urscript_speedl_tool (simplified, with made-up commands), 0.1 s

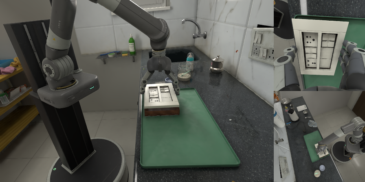R 82 372 707, 0 100 2, 100 0 -5, 146, tips 0 -87 176, 30 83 179, 0 83 179, -30 83 178. Base. Camera 444, -4 46 88, 100 9 0

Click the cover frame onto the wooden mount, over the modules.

speedl(in_tool([-0.001, 0.001, 0.037, 0.00, 0.00, 0.00]), a=5)
rq_move(35)
set_thumb([0.000, 0.000, 0.000])
set_index([0.000, 0.000, 0.000])
set_middle([0.000, 0.000, 0.000])
set_ring([0.000, 0.000, 0.000])
set_base([0.000, 0.000, 0.00])
